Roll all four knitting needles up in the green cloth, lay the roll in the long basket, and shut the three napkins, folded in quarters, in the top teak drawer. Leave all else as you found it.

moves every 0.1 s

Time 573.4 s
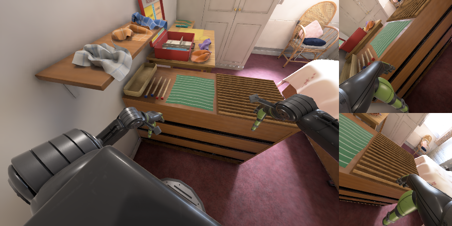C551 R608612326500600499552501585096t515488623i521606624m504606625r487607622l472604602e624570234 L486631327500600499448499415096t515512623i521394624m504394625r487393622l472396602e413614272 E531551

R500499499 L500499499
E491500
L500499500 E468501
E435502
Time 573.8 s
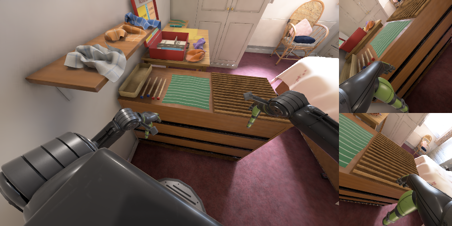C551 R604612330500600499549501587096t515488623i521606624m504606625r487607622l472604602e623570239 L482631326500600499451499413096t515512623i521394624m504394625r487393622l472396602e411614268 E527551

E403502
E377503
E365503
E366503
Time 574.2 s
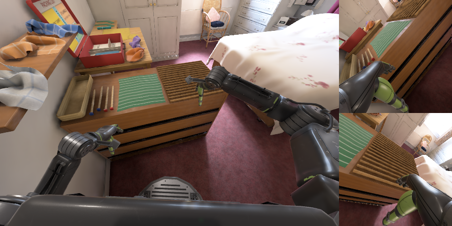C550 R540611372500600499505501600096t515488623i521606624m504606625r487607622l472604602e598569299 L432630314500600499495499400096t515512623i521394624m504394625r487393622l472396602e395613231 E498551

E381503
E409502
E445501
hold
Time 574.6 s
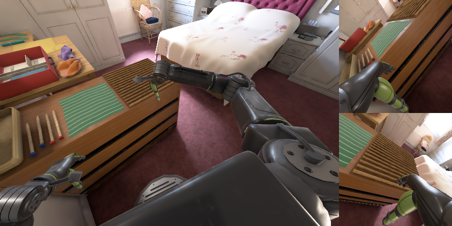C552 R478613372501600499460501592096t515488623i521606624m504606625r487607622l472604602e563570332 L408632273500600499540499408096t515512623i521394624m504394625r487393622l472396602e411615182 E476552

hold
hold
hold
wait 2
L500497506500498500500
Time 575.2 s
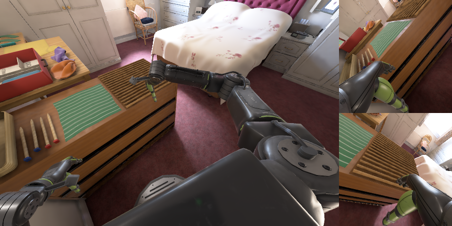C552 R474613371501600499457501590096t515488623i521606624m504606625r487607622l472604602e559570334 L406632270500600499543499410096t515512623i521394624m504394625r487393622l472396602e413615179 E475552

L499494513500495500500
L499491518501493500500
L499490520501493501500
L500489520500492500500
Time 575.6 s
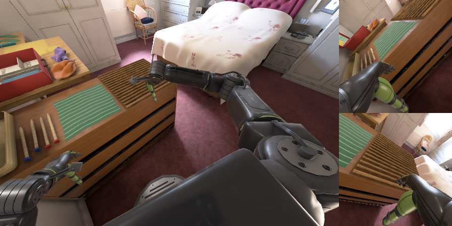C552 R474613371501600499457501590096t515488623i521606624m504606625r487607622l472604602e559570334 L406629277500600500551500414096t515512623i521394624m504394625r487393622l472396602e411618190 E475552

L501489520500491500500
L504489520500491500500
L507488520500490500500
L509486521500489500500
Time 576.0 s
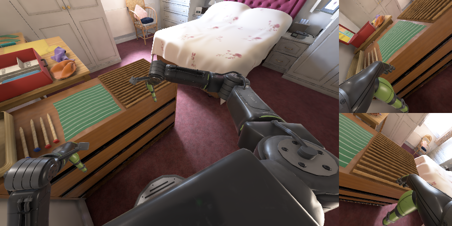C552 R474613371501600499457501590096t515488623i521606624m504606625r487607622l472604602e559570334 L407624286500600500563500422096t515512623i521394624m504394625r487393622l472396602e411621207 E475552

L511486521500489500500
L510488517500490500500
L511488517502494500500e475482524
L509490514501495500500e436454515
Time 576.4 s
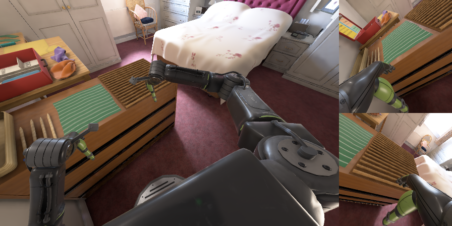C552 R474613371501600499457501590096t515488623i521606624m504606625r487607622l472604602e559570334 L412619294500600501573501431096t515512623i521394624m504394625r487393622l472396602e409619222 E475552

L505494508499493500500e430440516
L506493509499491499500e445437524
L509491513500491499500e462438533
L510489515500490499500e476442536
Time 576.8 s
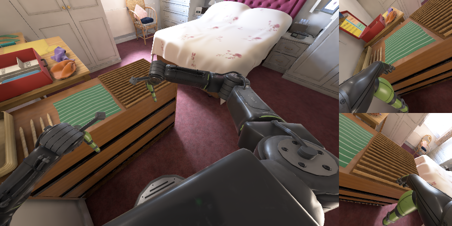C552 R474613371501600499457501590096t515488623i521606624m504606625r487607622l472604602e560570334 L415616300499600500580501440096t515512623i521394624m504394625r487393622l472396602e385593233 E475552

L511488516500490499500e487448536
L510488515500491499500e496457533
L508491512500492499500e500468525
L506493508500494499500e502479517
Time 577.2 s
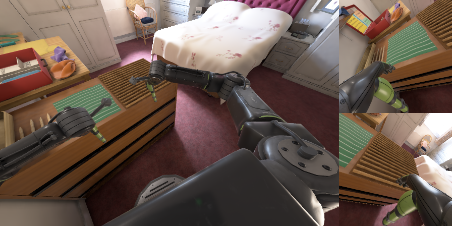C552 R474613371501600499457501590096t515488623i521606624m504606625r487607622l472604602e560570334 L418612306500600500588500452096t515512623i521394624m504394625r487393622l472396602e382574246 E475552

L503495504e501489508
hold
hold
hold
hold
